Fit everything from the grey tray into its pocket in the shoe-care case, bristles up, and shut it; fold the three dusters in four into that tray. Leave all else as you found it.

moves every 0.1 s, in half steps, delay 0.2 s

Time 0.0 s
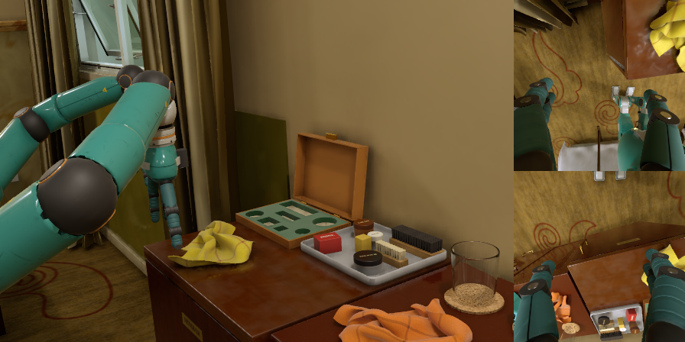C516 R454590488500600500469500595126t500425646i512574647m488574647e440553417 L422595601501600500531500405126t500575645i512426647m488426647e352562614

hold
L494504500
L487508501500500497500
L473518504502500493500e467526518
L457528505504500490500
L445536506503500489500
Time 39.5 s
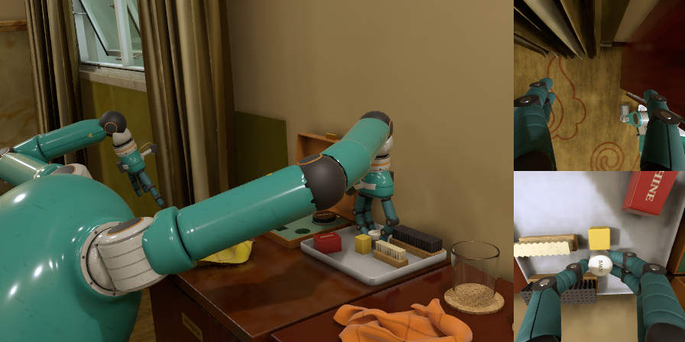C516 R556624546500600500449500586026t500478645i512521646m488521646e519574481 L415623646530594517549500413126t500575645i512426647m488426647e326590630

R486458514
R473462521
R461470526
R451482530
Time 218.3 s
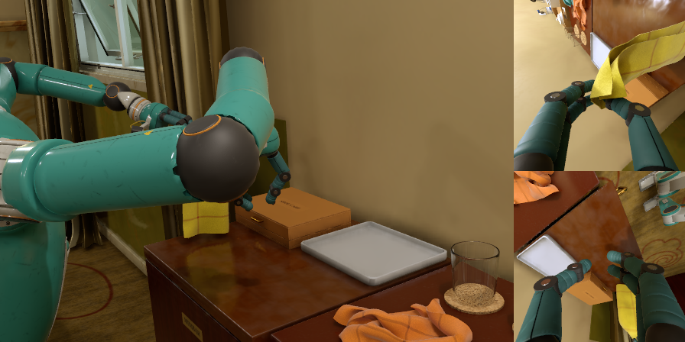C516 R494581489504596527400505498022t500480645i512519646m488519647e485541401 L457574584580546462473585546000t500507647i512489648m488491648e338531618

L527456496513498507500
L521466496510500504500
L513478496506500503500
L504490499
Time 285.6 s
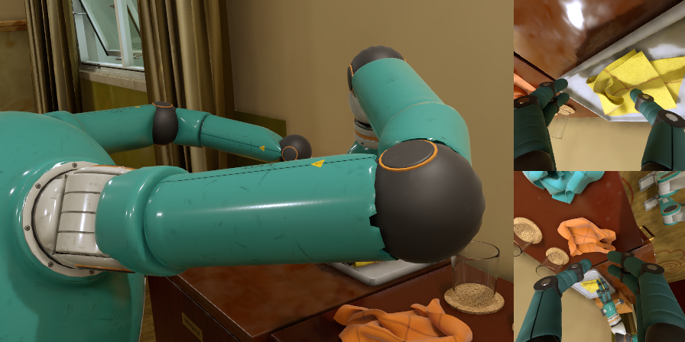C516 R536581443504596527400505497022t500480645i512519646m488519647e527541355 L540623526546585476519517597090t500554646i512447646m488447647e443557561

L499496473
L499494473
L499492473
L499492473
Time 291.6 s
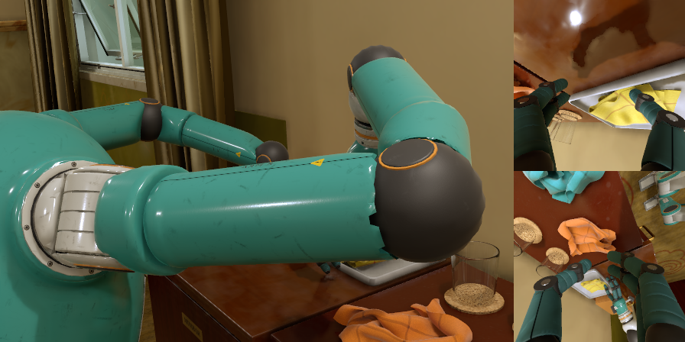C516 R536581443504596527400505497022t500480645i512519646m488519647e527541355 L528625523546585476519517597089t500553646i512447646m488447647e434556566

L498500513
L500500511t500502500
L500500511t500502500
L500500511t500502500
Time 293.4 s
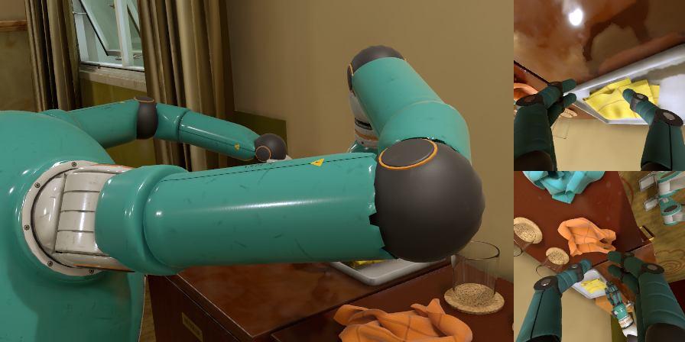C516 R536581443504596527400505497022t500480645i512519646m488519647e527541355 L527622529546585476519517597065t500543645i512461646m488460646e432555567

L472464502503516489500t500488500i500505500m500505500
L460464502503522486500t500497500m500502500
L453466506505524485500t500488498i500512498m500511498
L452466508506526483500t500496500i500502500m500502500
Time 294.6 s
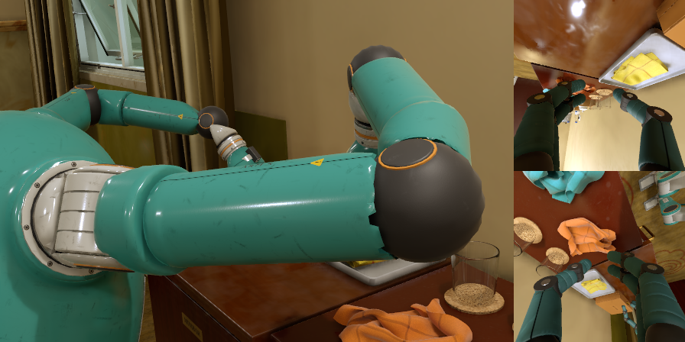C516 R536581443504596527400505497022t500480645i512519646m488519647e527541355 L503600532556572458560500580039t500529645i512472647m488472647e399547575

L450486517490528484500
L449488519490528484500
L452486519492526486500
L454488516492524486500
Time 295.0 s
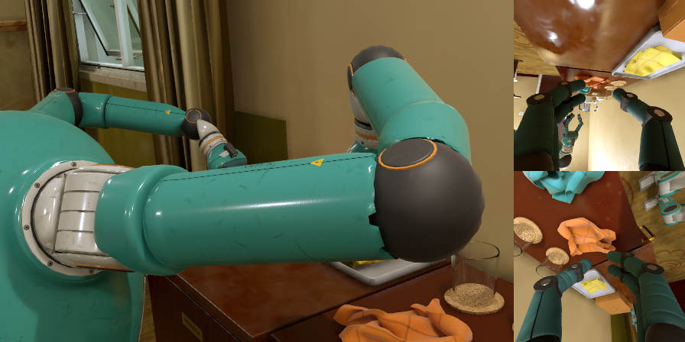C516 R536581443504596527400505497022t500480645i512519646m488519647e527541355 L491596536553561442576496565040t500529645i512472646m488472647e387548575

L464490512493520490500
L477494508496514493500
L490496504
L497500500499502499500
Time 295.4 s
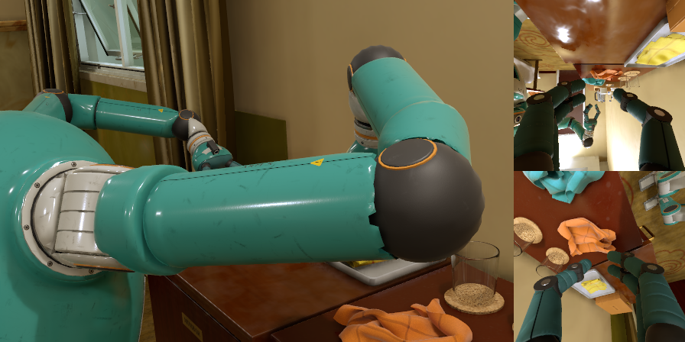C516 R536581443504596527400505497022t500480645i512519646m488519647e527541355 L483594539549554431584492554040t500529645i512472646m488472647e381548574

hold
hold
L506504492t500496500i500504500m500504500
L513508482501500501500t500495500i500505500m500505500
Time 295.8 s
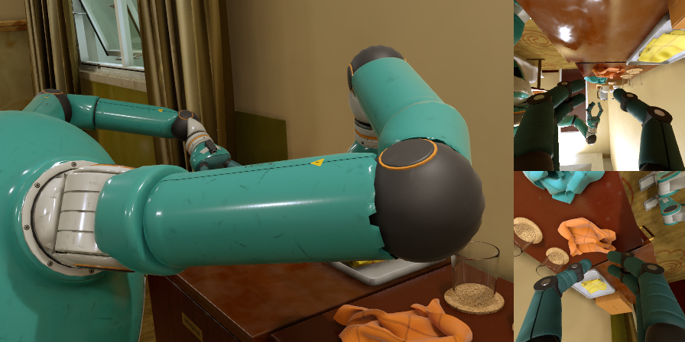C516 R536581443504596527400505497022t500480645i512519646m488519647e527541355 L481594539548552429585491551040t500529645i512472646m488472647e380548574

L522514465501500504500t500497500i500502500m500502500e524508505
L531520451501500504500t500488497i500509498m500509498e535512505
L538522438503500503500t500496499i500503499m500503499
L541524436504500504500t500489497i500509498m500509498
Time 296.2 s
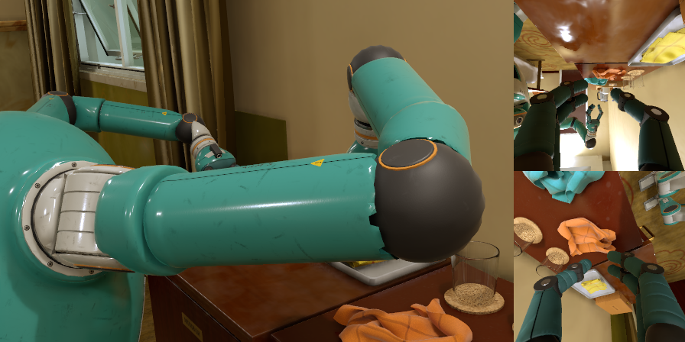C516 R536581443504596527400505497022t500480645i512519646m488519647e527541355 L485596534547554430586492551032t500525645i512476646m488476646e383549574

L541528436503500506500t500505502i500497501m500497501
L541524438503500506500t500506502
L539524437
L541524436504498504500
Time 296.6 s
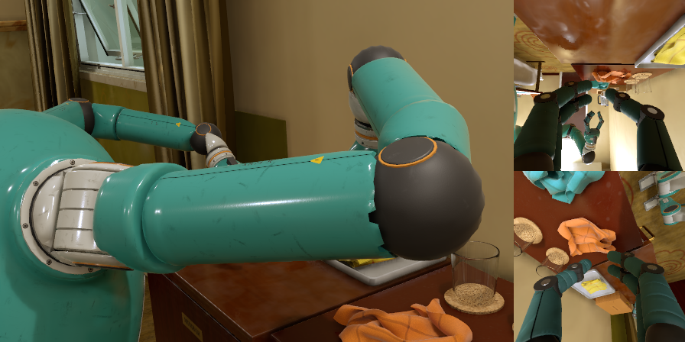C516 R536581443504596527400505497022t500480645i512519646m488519647e527541355 L493601520545556431586494551021t500519644i512481645m488480646e394554575

L541526436504498504500
L541526436503500506500
L541526436503500506500
L541524436
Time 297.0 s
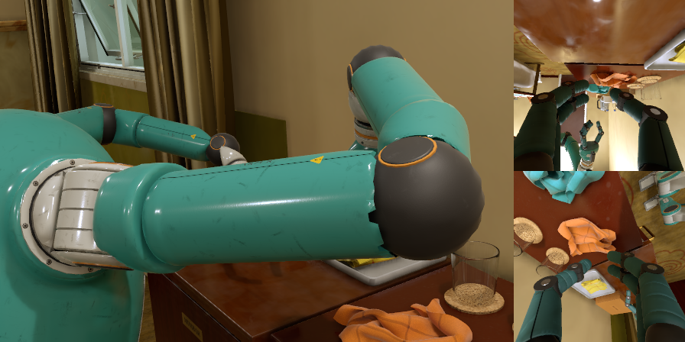C516 R536581443504596527400505497022t500480645i512519646m488519647e527540355 L502607507543559432586496551030t500524646i512477646m488477646e407558574

L541524436503498503500e574500479
L539526437503498506500
L538524441503500506500
L536520445504500504500
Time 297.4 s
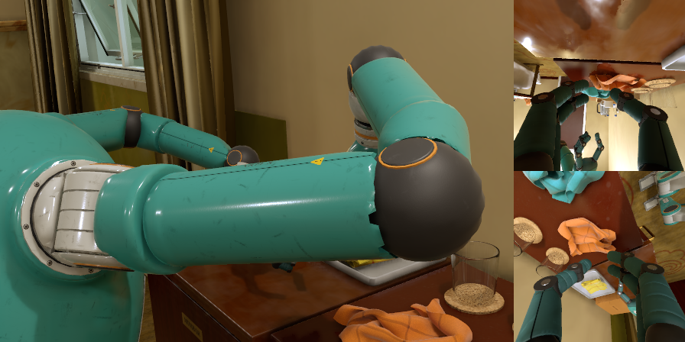C516 R536581443504596527400505497022t500480645i512519646m488519647e527541355 L511613493541562433586498551030t500524646i512477646m488477646e423560570

L525516459
L516510473
L507506490
hold
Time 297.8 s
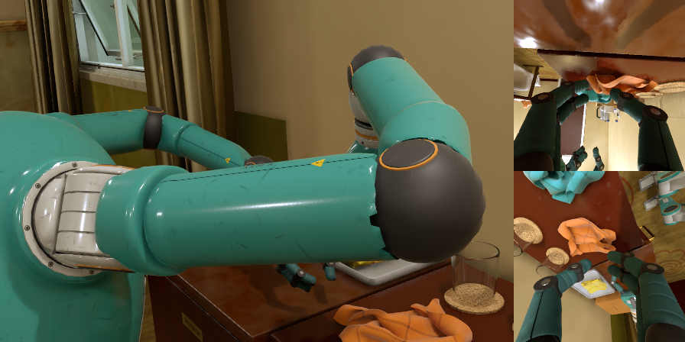C516 R536581443504596527400505497022t500480645i512519646m488519647e527541355 L518617482539564434586500551030t500524646i512477646m488477646e436560565

hold
hold
L500502497500494503500t500497499i500501500m500501500
L502504493497488506500t500494498i500504499m500504499
L500510489497480508500t500498500i500501500m500501500
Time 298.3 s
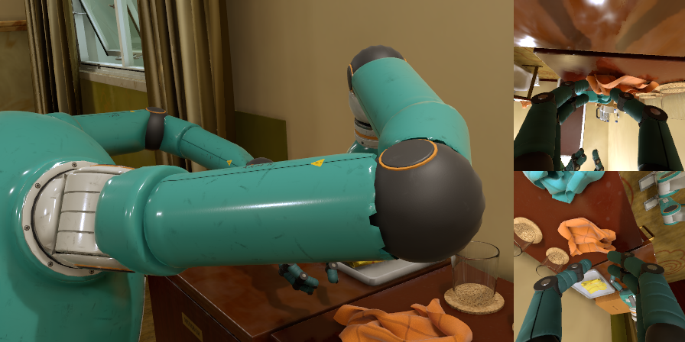C516 R536581443504596527400505497022t500480645i512519646m488519647e527541355 L518617482539564434586500551030t500524646i512477646m488477646e437561564

L500514486497474511500t500502501
L502514484496472513500t500503501
L500514483494472514500e521476485
L500514483494472514500
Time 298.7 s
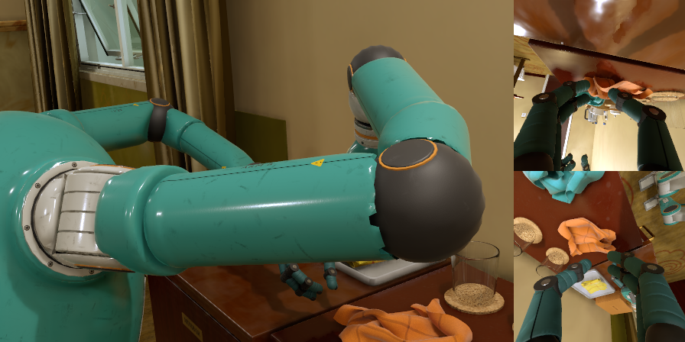C516 R536581443504596527400505497022t500480645i512519646m488519647e527541355 L519619479545566439576507564026t500522645i512479646m488479646e440556562

L502514484496470513500
L500516483496470513500
L505514485496474510500
L509512486497482506500
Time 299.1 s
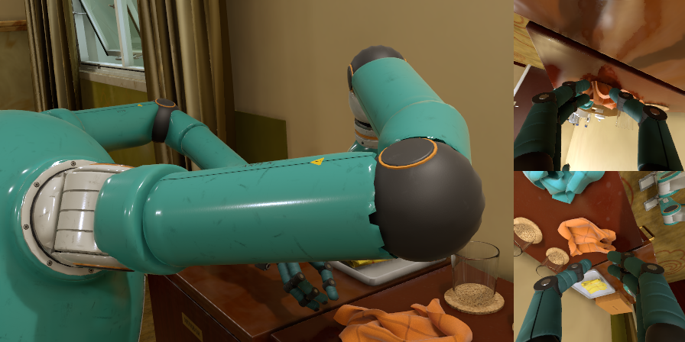C516 R536581443504596527400505497022t500480645i512519646m488519647e527541355 L519622476549568445563516576027t500523645i512479646m488478646e443556560

L512512486499490504500
L513512488
L512512486e516508488
L513510488e514504489
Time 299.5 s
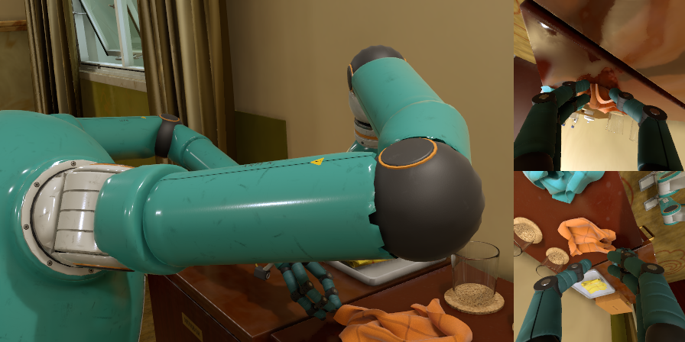C516 R536581443504596527400505497022t500480645i512519646m488519647e527541355 L521625472553570451550521584027t500523645i512478646m488478646e445564558

L514506489e513504488
L516502490e512502489
L513502490e512502489
L511502492e510502490
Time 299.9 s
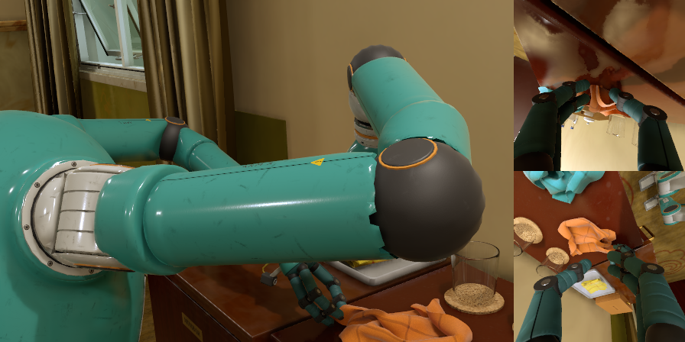C516 R536581443504596527400505497022t500480645i512519646m488519647e527541355 L524627470553570451550521584027t500523645i512478646m488478646e448565555

L509500494e506500494
Le503500497
hold
hold
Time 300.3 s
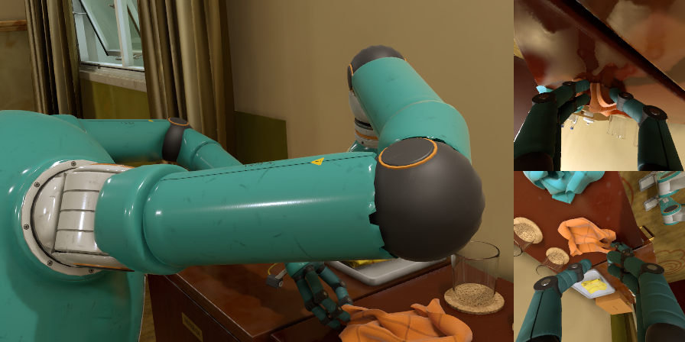C516 R536581443504596527400505497022t500480645i512519646m488519647e527541355 L526627468552570451550521584027t500523645i512478646m488478646e450566553

Lt500495500i500504500m500504500
hold
Lt500495500i500504500m500504500
Lt500495500i500504500m500504500
Lt500495500i500504500m500504500
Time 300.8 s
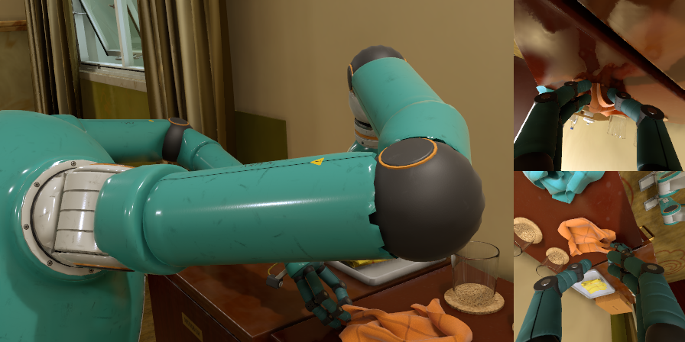C516 R536581443504596527400505497022t500480645i512519646m488519647e527541355 L526627468553570451550521584020t500519645i512481646m488481646e450566553

Lt500495500i500504500m500504500
Lt500495500i500504500m500504500
Lt500495500i500504500m500504500
Lt500495500i500504500m500504500
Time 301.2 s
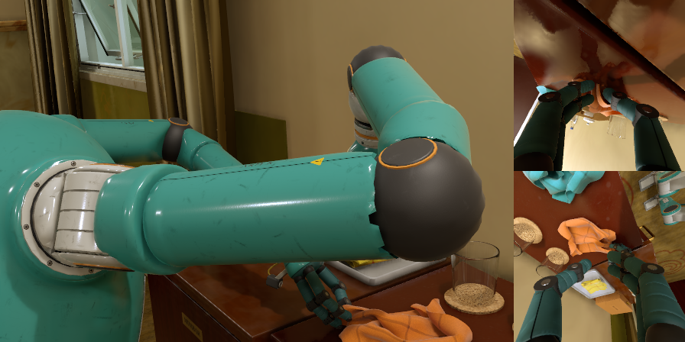C516 R536581443504596527400505497022t500480645i512519646m488519647e527541355 L526627468553570451550521584012t500514645i512485646m488485646e450566553

Lt500495500i500504500m500504500
Lt500495500i500504500m500504500
Lt500495500i500504500m500505500
Lt500495500i500504500m500505500
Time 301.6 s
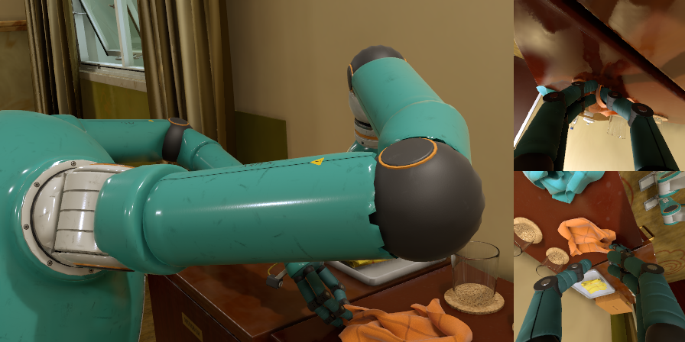C516 R536581443504596527400505497022t500480645i512519646m488519647e527541355 L526627468553570451550521584001t500508646i512490646m488490646e450566553

Li500505500m500505500
Li500506499m500506499
Lt500498499i500507499m500508499
Lt500496498i500505499m500505499
Lt500484492i500511495m500512494
Lt500472484i500519490m500520489
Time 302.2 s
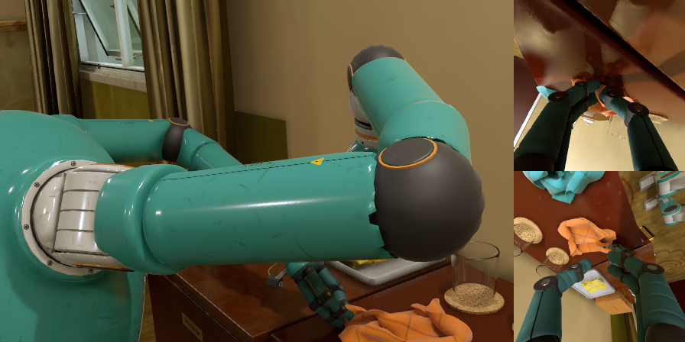C516 R536581443504596527400505497022t500480645i512519646m488519647e527541355 L526627468553570451550521584000t500507647i512494648m488494648e450566553

Lt500465476i500525485m500526484
Lt500467477
L501500501t500469478
Lm500524486
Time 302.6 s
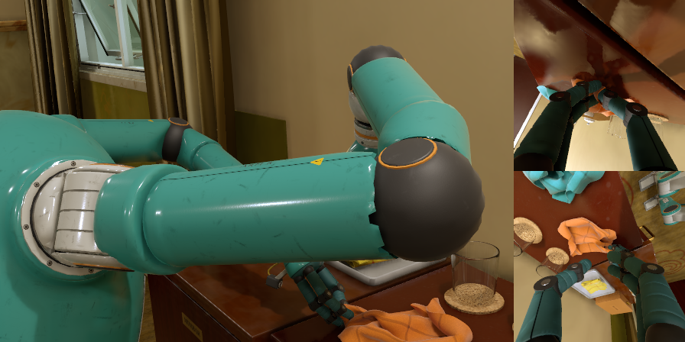C516 R536581443504596527400505497022t500480645i512519646m488519647e527541355 L526627469553570451550521584000t500502646i512496646m488496647e450566553

hold
hold
L500500500500500500500i500520489
hold
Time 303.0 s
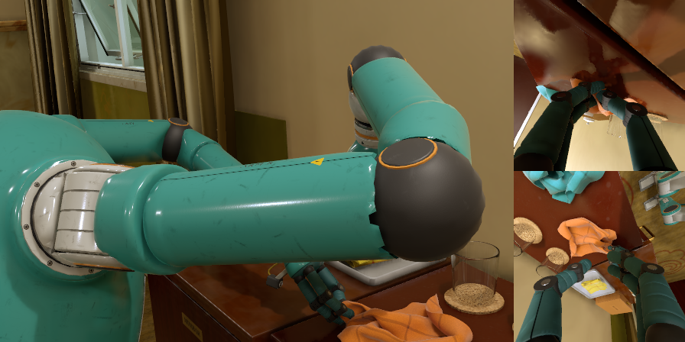C516 R536581443504596527400505497022t500480645i512519646m488519647e527541355 L526627469553569451550521584000t500501645i512499645m488496646e450566553

L501496501t500471479
L499492501501502499500
L496482501504506499500
L494474503506508500500
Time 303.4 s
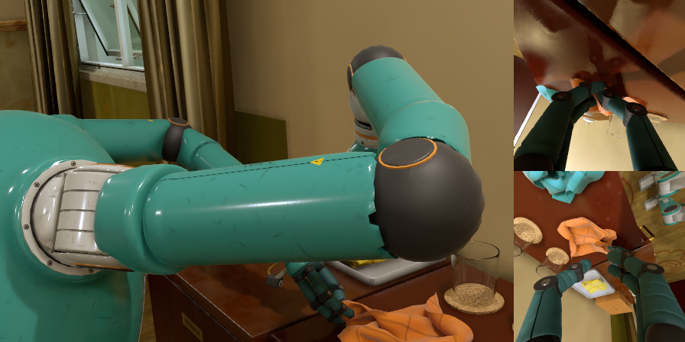C516 R536581443504596527400505497022t500480645i512519646m488519647e527541355 L526627469553570451550521584000t500501645i512500645m488496646e450566553

L496470504507508499500
L494470506506508497500e501460504
L493470504506508497500
L494468503506510500500
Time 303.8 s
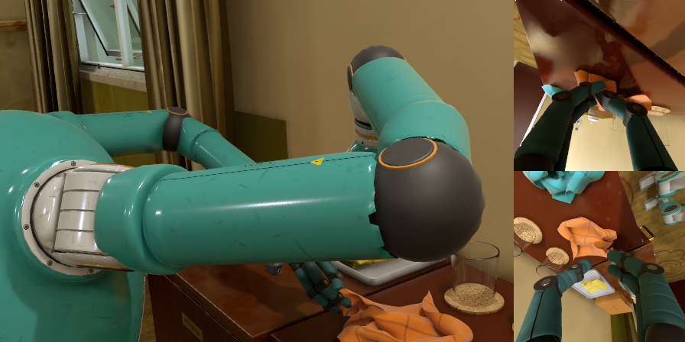C516 R536581443504596527400505497022t500480645i512519646m488519647e527541355 L525622469551571452555516582000t500501645i512500645m488496646e450560554

L496468504506510500500
L496470504507508499500
L494478503504506499500
L496482501504506499500
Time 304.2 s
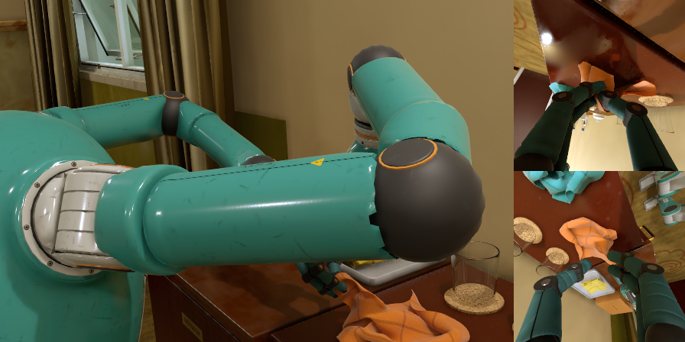C516 R536581443504596527400505497022t500480645i512519646m488519647e527541355 L523615470548573451560513579000t500501645i512501645m488496646e450552555

hold
L500496500
hold
hold
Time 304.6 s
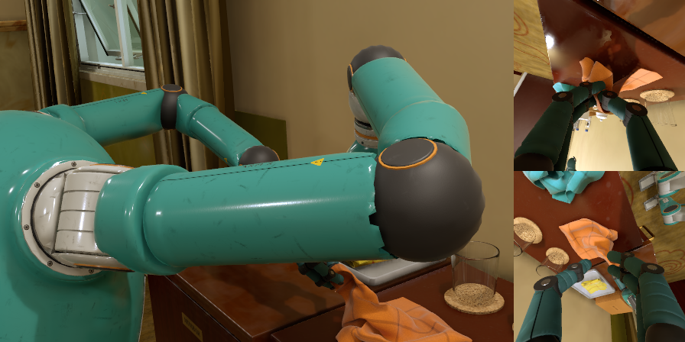C516 R536581443504596527400505497022t500480645i512519646m488519647e527541355 L522612470547574452563510577000t500501645i512500645m488496646e450548555

hold
R500500500501498501500t500497500i500503500m500503500 L500494503500502500500
R501498499t500493500i500507500m500507500 L498484507503504500500
R503496497506496503500 L496466513506506500500
R504496496508492503500m500504500 L491454517507510502500e486456508
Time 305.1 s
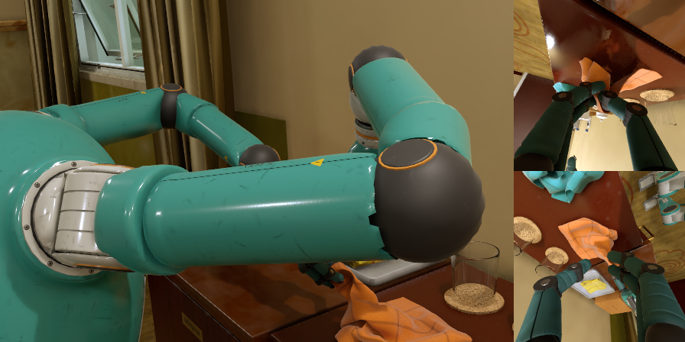C516 R536581443503596527400504497025t500478645i512520646m488521647e527541354 L522611471547574452563510577000t500501645i512500645m488496646e450548555

R504496496510490504500 L490446521510512502500e483452508
R506494497510490504500 L490442524510514502500e481456507
R506494497508490506500 L488438525510514502500
R504494496510490507500 L488440525511514503500
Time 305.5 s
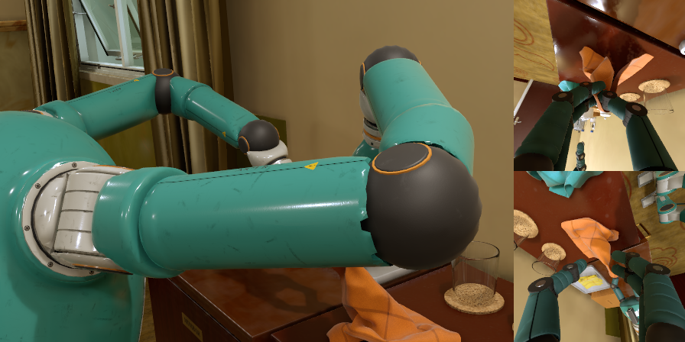C516 R537580442500595532400502492036t500473645i512526646m488526647e525541352 L521603474544577453568507573000t500501645i512501645m488496647e447540556

R503496497511490506500 L490440524511514503500
R504496499511490506500 L490440524510512502500
R503500506513490504500 L490444530507512502500
R500502511514490506500 L490446532507510502500
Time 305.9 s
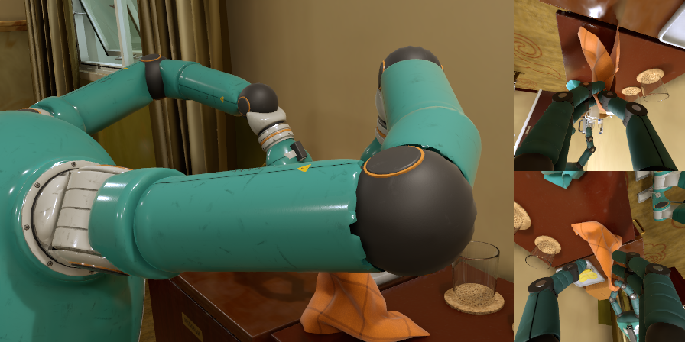C516 R538579442492592539401499484036t500473645i512526646m488526647e523541349 L518588480537581455575501566000t500501645i512500645m488495647e443532558

R495506518515490507500 L488448537507508502500
R495508521517488506500 L487448538507508502500
R494512523517488506500 L488450539507508502500
R494510523517490506500 L488450539507508502500
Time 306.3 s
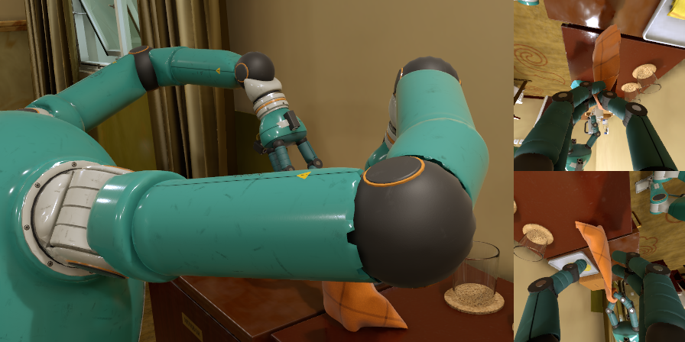C516 R537580445484586548403496476036t500473645i512526646m488526647e523542347 L515576488534584457580499560000t500501645i512501645m488495647e438528560

R494510523518490507500 L488450539507508502500
R493510524518488507500 L487450541507506502500
R493512524515488507500 L488450539506506500500
R492510527517490506500 L487452541506508500500
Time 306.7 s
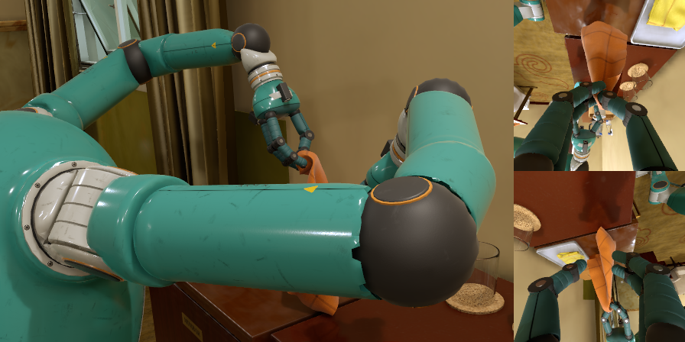C516 R536581449477580556405495468036t500473645i512526646m488526647e523546347 L513567495531586460583497556000t500501645i512501645m488495647e433524561

R489514535520490509500e510528513 L486456544504506501500
R488516539521492507500 L485458545504504501500
R485520548521492507500 L484462549506502500500
R481522555524492507500 L484464552506500500500e476484504
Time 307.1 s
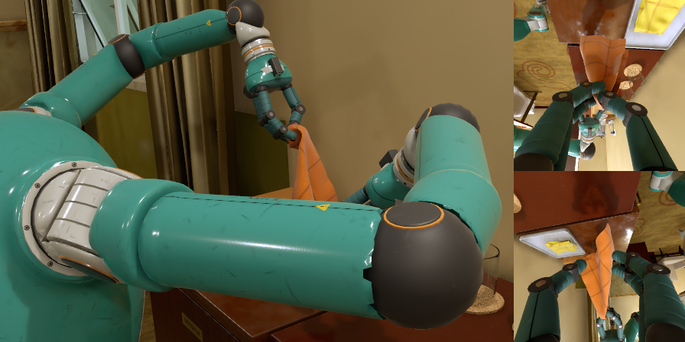C516 R534584456468570564409495460036t500473645i512526646m488526647e525552350 L510556504529588461585495552000t500501645i512501645m488495647e429521562

R481524558524492507500 L482468553506500500500e472486505
R482522556524492507500 L484468552506500500500e474490505
R482522553521494507500 L484470549e477494505
R484520549520494506500 L485470545503500500500
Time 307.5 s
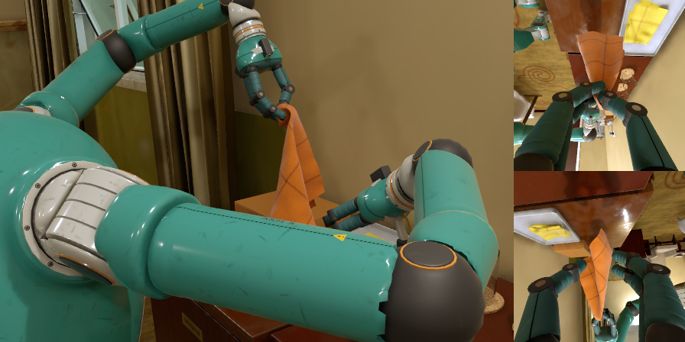C516 R530589468459555573412497453036t500473645i512526646m488526647e528563355 L505548517529589465585493551000t500501645i512501645m488495647e423518563

R487516535515496505500 L490480532503500500500
R493508521510498504500 L494486520503500500500
R497502508504500501500 L497494508
hold
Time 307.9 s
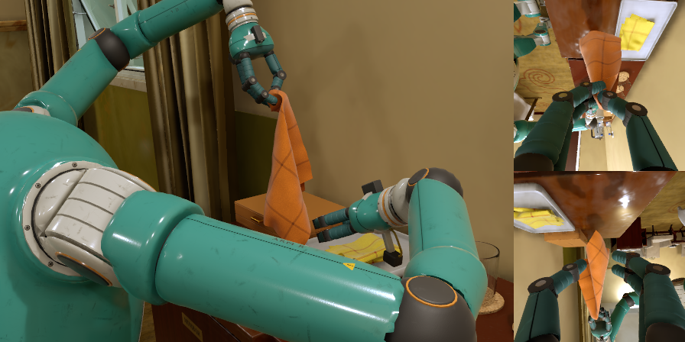C516 R526592478454543577414500449036t500473645i512526646m488526647e529574362 L503542525529590467585491551000t500501645i512501645m488495647e419517564

R500500500
hold
hold
hold
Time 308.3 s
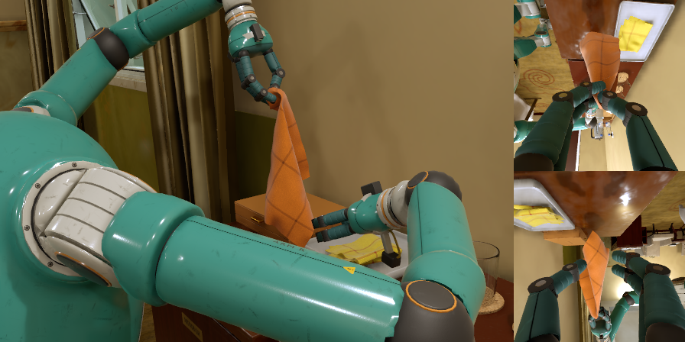C516 R526592479454542578414500449036t500473645i512526646m488526647e529575363 L503542526529590467585491551000t500501645i512501645m488495647e419517564

B500501500
B499504500
B498509500
B497514500
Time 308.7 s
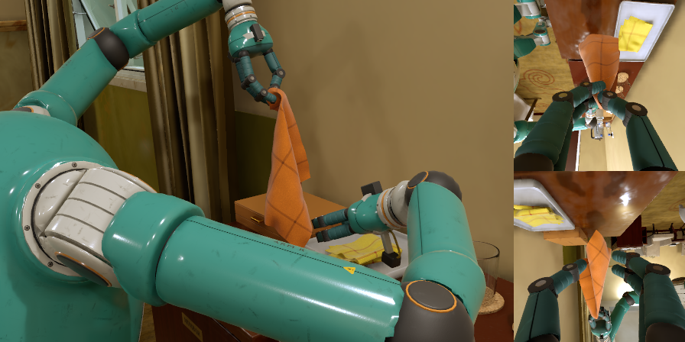C516 R526592479454542578414500449036t500473645i512526646m488526647e529575363 L502542526529590468585491551000t500501645i512501645m488495647e419517564

B496518500
B495523500
B495527500
B494530500
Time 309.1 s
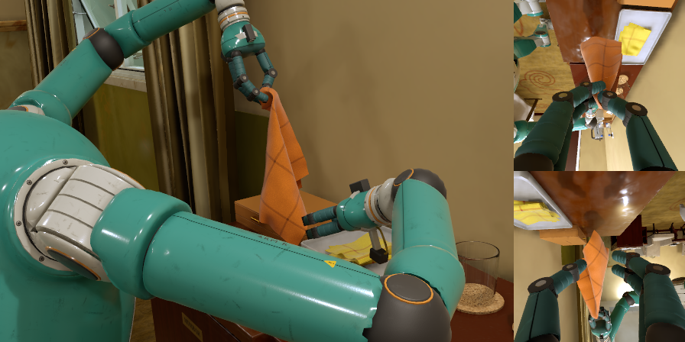C516 R521592483454542578414500449036t500473645i512526646m488526647e525575367 L498542531529590467585491551000t500501645i512501645m488495647e415517568

B493532500
B493535499
B493537499
B492537500
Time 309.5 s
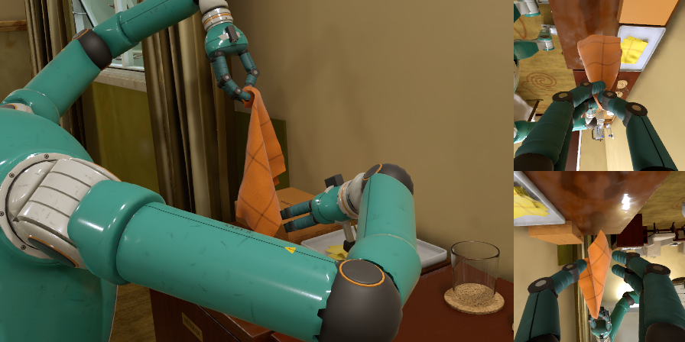C516 R513592492454542578414500449036t500473645i512526646m488526647e516575376 L490542540529590467585491551000t500501645i512501645m488495647e406517578

B492537500
B492537500
B493536500
B493535500
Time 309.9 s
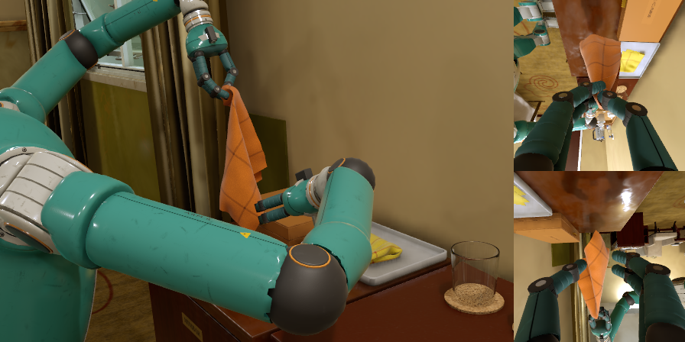C516 R501592505454542578414500449036t500473645i512526646m488526647e505575388 L478542553529590467585491551000t500501645i512501645m488495647e396517590

B493532499
B494529499
B495526500
B496522500
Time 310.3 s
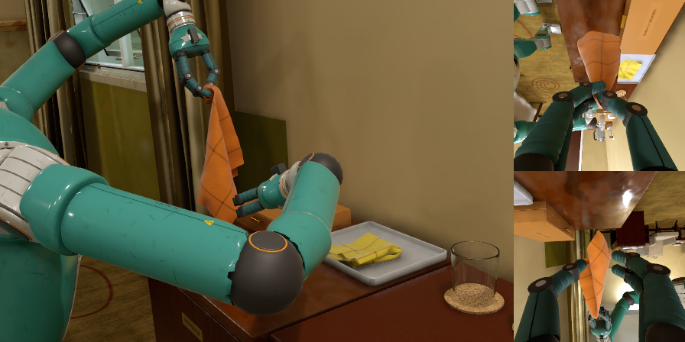C516 R491592516454542578414500449036t500473645i512526646m488526647e495575399 L468542564529590467586491551000t500501645i512501645m488495647e385517601

B496517500
B497512500
B498508500
hold
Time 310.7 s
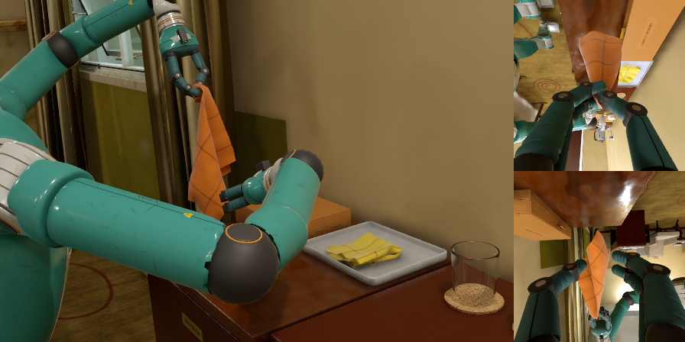C516 R485592523454542578414500449036t500473645i512526646m488526647e488575407 L462542571529590467585491551000t500501645i512501645m488495647e379517608

hold
hold
hold
hold
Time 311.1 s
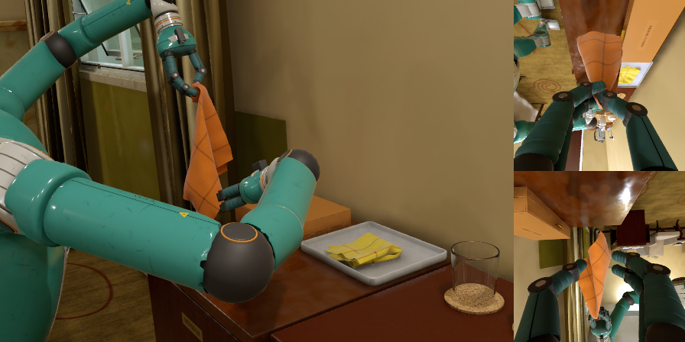C516 R484592524454542578414500449036t500473645i512526646m488526647e487575408 L461542571529590467586491551000t500501645i512501645m488495647e377517610

hold
hold
hold
hold
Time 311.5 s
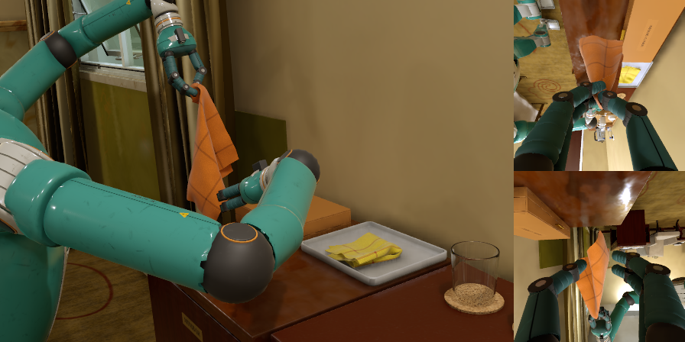C516 R484592524454542578414500449036t500473645i512526646m488526647e487575408 L461542571529590467586491551000t500501645i512501645m488495647e377517610

hold
hold
hold
hold
